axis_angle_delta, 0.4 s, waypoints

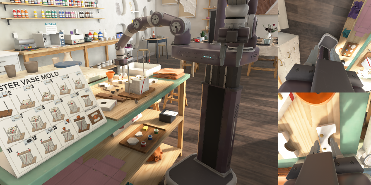R 174 -708 905, 0 0 -100, 35 -94 0, 39. L 340 289 1156, -1 -1 -100, 35 -94 0, 42. Base. Camera 1047 649 1307, -58 -74 -34, -78 62 -3

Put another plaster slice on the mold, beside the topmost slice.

right position: 0.0 0.0 -1.8; rotation: -0.31 0.08 -0.95 0.8; gripper: 3.8
left position: 0.0 0.0 0.0; rotation: 0.17 -0.10 -0.98 0.5
base: 0.0 0.0 0.0
